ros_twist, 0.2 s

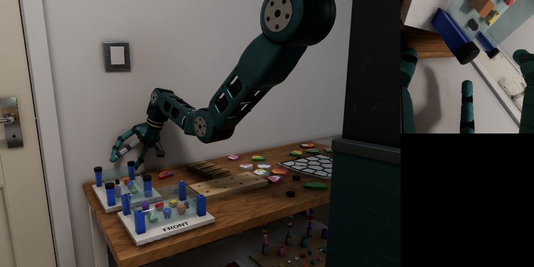R 667 126 91, 32 78 -54, -9 59 80, 105, tips 0 -90 151, 73 42 152, -7 4 153. Base. Camera -283 516 381, 77 -60 -22, -62 -78 -3

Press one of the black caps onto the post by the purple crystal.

twist: {linear: {x: -0.034, y: -0.037, z: -0.003}, angular: {x: 0.00, y: 0.00, z: 0.00}}
gripper: {position: 0.105}
thumb: {thumb_x: 0.000, thumb_y: 0.000, thumb_z: 0.000}
index: {index_x: 0.000, index_y: 0.000, index_z: 0.000}
middle: {middle_x: 0.000, middle_y: 0.000, middle_z: 0.000}
cmd_vel: {linear: {x: 0.000, y: 0.000}, angular: {z: 0.00}}
